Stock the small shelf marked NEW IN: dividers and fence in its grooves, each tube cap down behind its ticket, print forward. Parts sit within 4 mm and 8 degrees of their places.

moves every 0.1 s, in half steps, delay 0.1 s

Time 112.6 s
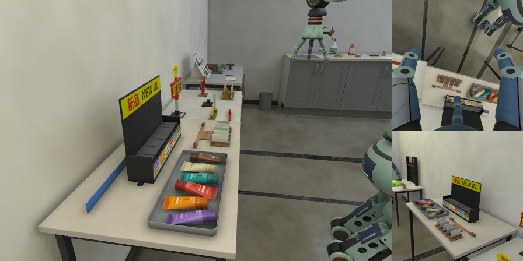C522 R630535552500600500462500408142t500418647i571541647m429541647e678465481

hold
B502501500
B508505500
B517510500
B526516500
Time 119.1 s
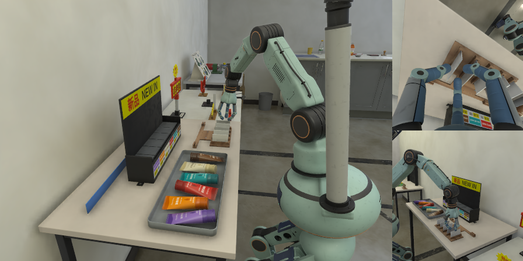C522 R540618583489599502482500402022t500477646i515509645m485509645e567511512

Rt500515494i484491491m516491491
Rt500499501i504502501m496502501
hold
R500502500
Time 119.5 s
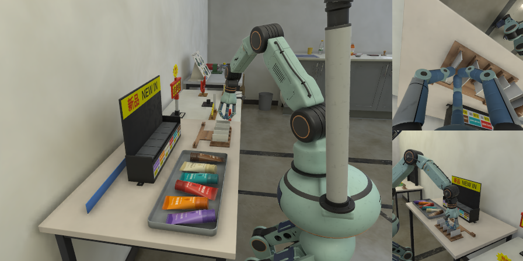C522 R539618583489599502482500402018t500481645i514508644m486508644e567511512

R503514501i505503502m495503502
R503528503
R503536503
R503532501
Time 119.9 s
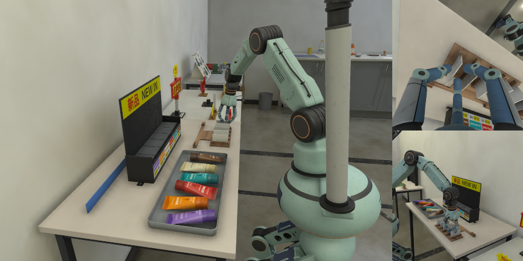C522 R540623584489599502482500402027t500478647i519511646m481511646e567513514

R500520500
hold
R500500500
hold
Rt500505500i496498500m504498500
hold
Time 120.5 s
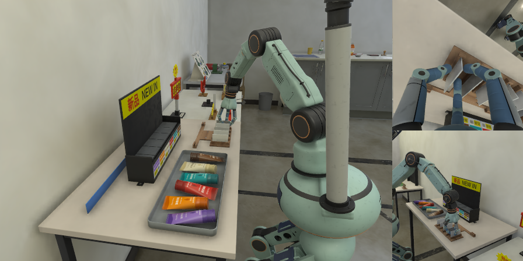C522 R540626584489599502482500402027t500478647i519511646m481511646e566514515

Rt500505500i496498500m504498500
Rt500505500i496498500m504498500
Rt500505500i496498500m504498500
Rt500505500i496498500m504498500
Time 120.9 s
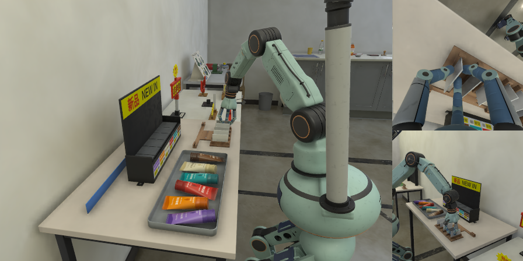C522 R540626584489599502482500402015t500485647i514508646m486508646e566514515

Rt500505500i496498500m504498500
Rt500505500i496497500m504497500
Rt500500499i496497500m504497500
Rt500499500i500499500m505497500
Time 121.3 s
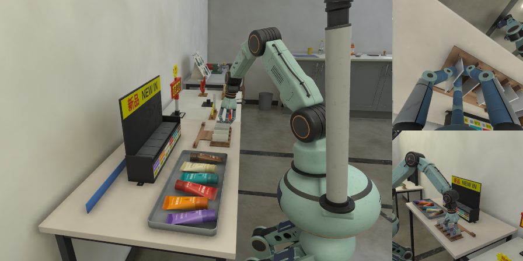C522 R540625584489599502482500402007t500490647i510506647m490506647e566514515

Rt500500499m506496499
Rt500506497i492496495m507495495
Rt500518490i478487485m521488484
Rt500527482i468481472m531482471
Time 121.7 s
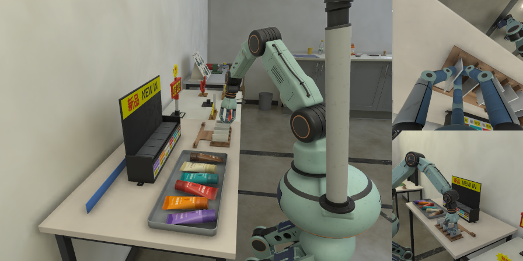C522 R540625584489599502482500402002t500489646i507505646m494504646e566514515

R500498500t500530479i467481469m533480467
R500486500
R497468499t500528480i468481469m532481467
R491448495
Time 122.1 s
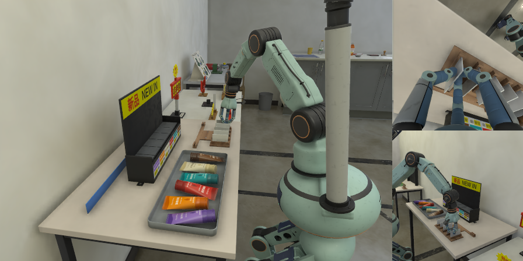C522 R540623584489599502482500402000t500491646i505504645m495504645e567512513

R480432489
R461426479
R445432471
R431448464
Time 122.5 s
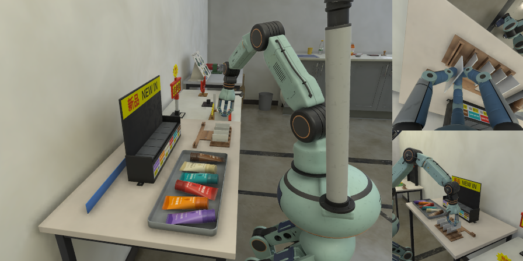C522 R534609580489599502482500402000t500491645i505504645m495504645e566506506

R420466458
R414480454
R413490452
R414492454
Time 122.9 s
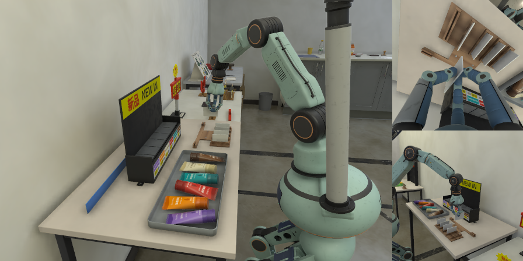C522 R516602571490599502482500402000t500491645i505504645m495504645e560505500

R412492455
R411492453
R413492452
R413492452
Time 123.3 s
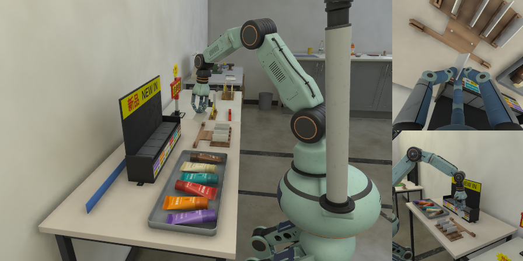C522 R497600560490599502482500402000t500491645i505504645m495504645e553507496

R411492453
R412494455
R415500457
R422514470499500503500
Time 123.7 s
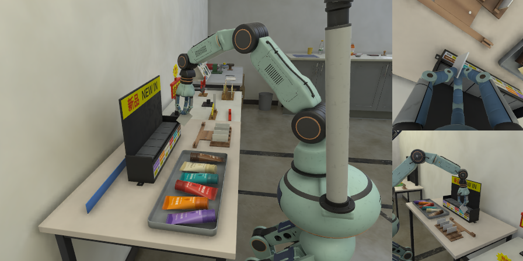C522 R478599550490599502482500402000t500491645i505504645m495504645e544511493

R432524483
R452526494
R471522499
R487514501
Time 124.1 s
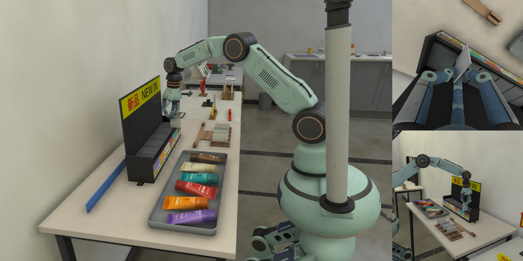C522 R465603547489599501482500402000t500491645i505504645m495504645e538519495

R496510500
hold
hold
hold
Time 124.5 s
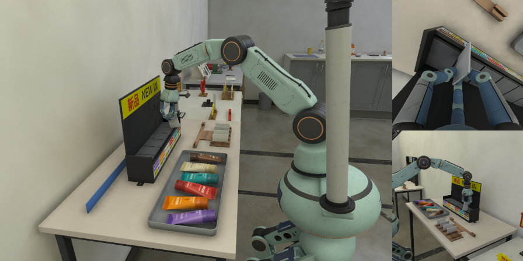C522 R464604547489599502482500402000t500491645i504504644m495504645e537520495

R497506503497506493500
R493504505495510487500
R491506504495512487500
R493510503496510491500
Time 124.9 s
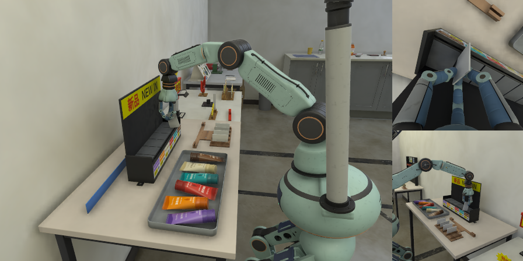C522 R463604547497600500476499403000t500491645i504504644m495504645e533526497

R496514502
R501520502497502499500
R504528500
R504534500
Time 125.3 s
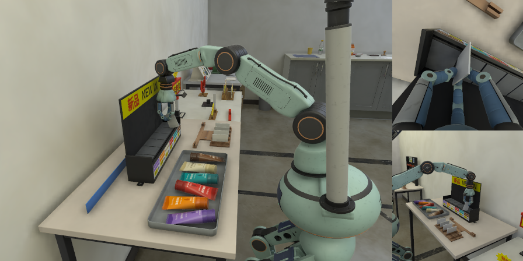C522 R461605548498600499474498403000t500492645i504504644m495504645e532529498

R508534499
hold
R513528499
hold
R513526499
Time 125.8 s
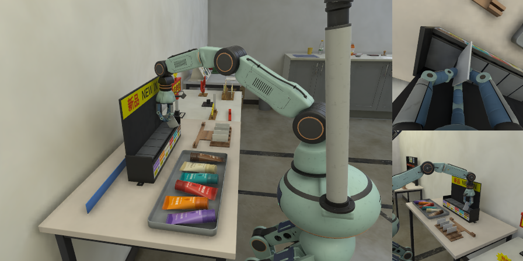C522 R461606548497600499474499403000t500492644i503505644m494505645e531529498

R511516500
R509504501
R504490500500500504500
R498480501503498512500
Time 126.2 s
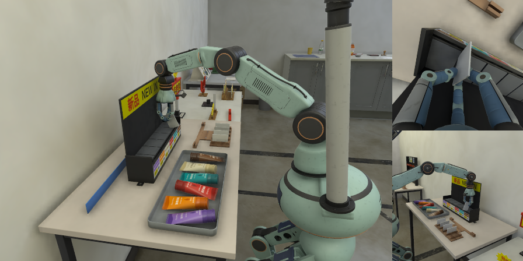C522 R461605548497600499474498403000t500492645i504504644m495504645e532528498

R496482502505496522500
R498490501508496529500
R498494501509496531500
R497496499509494531500
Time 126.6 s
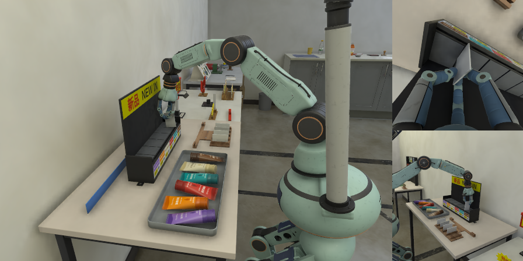C522 R460602548478597503477498403000t500492645i504504644m495504645e539517494

R498498501509494533500
R500498500509496531500
R500498500506496526500
R500500500505496517500
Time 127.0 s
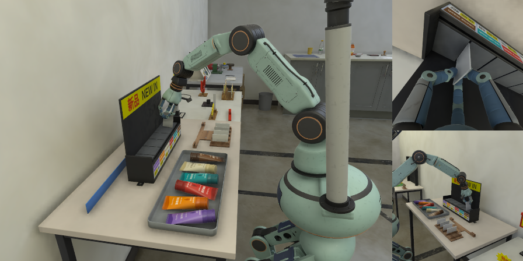C522 R459602548457590507482499402000t500492645i504504644m495504645e545509492

R501500502504498509500
R500500500502500504500
hold
hold
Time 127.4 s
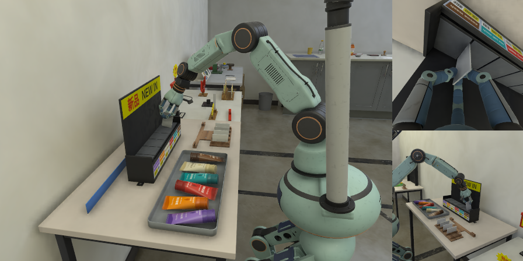C522 R459602548452588509482500402000t500492645i504504644m495504645e546508491

R504504500
R508508499
R512512497
R516510496498500496500
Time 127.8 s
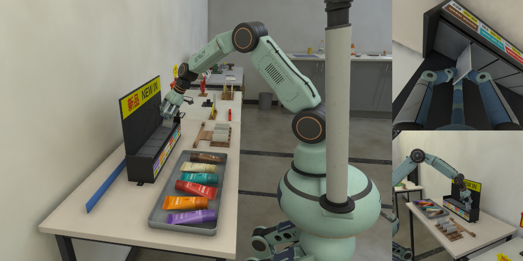C522 R460603547452588509482500402000t500492645i504504644m495504645e547508491

R522500495497500488500
R526490496496500480500
R528488495496500474500
R532492493496500474500
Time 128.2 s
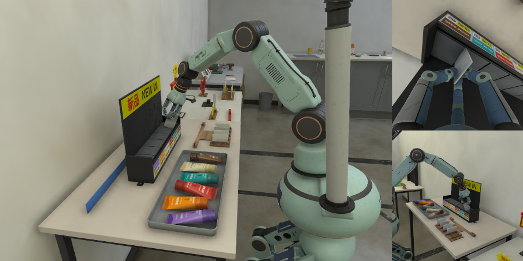C522 R465602547461592507482500402000t500492645i504504645m495504645e547507491

R534498492496500474500
R534504492495500472500m532480468
R534510494495500472500
R533514495494500474500
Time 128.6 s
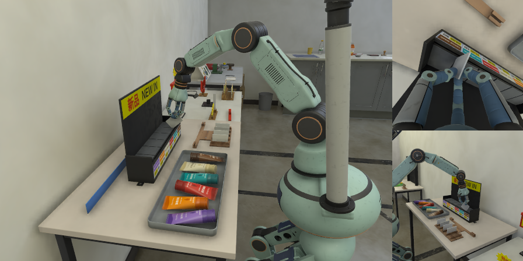C522 R473601545481598504482501402000t500492645i504504645m495504645e546508491

R528514495496500480500
R520510496497500488500
R510500498498500501500
R503494501502500510500
